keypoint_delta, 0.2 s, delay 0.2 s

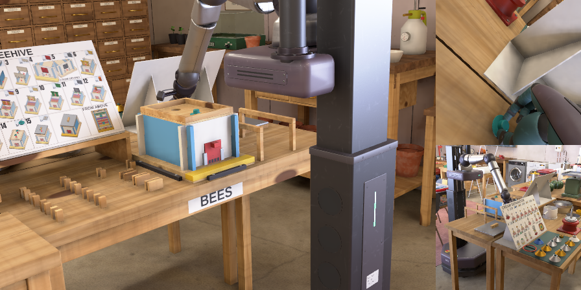R -170 478 1862, 13 98 12, -65 0 76, 6, tips 15 31 124, 16 59 125, 6 44 73, -10 40 65, -21 39 58. Base. Camera 501, -1 28 96, 100 5 0

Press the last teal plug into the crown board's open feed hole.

R500484500495501504503501495t501515496i502488496m500500496r500500496l501501496 B500500500
